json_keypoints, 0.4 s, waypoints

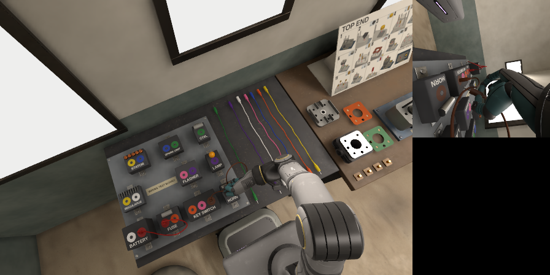R 380 57 113, 47 46 -76, -27 89 38, 2, tips 15 28 90, 17 47 92, 5 37 53. Base. Camera 282 130 901, 35 -11 -93, -45 -89 -6
{"arm": {"points": [324.3, 1.8, 203.7, 383.0, 47.6, 109.0, 377.2, 66.8, 117.1], "thumb": [14.9, 28.0, 90.0], "index": [17.4, 47.2, 91.7], "middle": [5.4, 37.4, 53.4]}, "base": [0.0, 0.0, 0.000]}

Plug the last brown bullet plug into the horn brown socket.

{"arm": {"points": [317.9, -8.9, 193.6, 380.1, 40.3, 103.0, 373.6, 57.8, 110.3], "thumb": [16.4, 36.6, 85.9], "index": [17.4, 39.2, 87.3]}, "base": [0.0, -0.1, 0.000]}
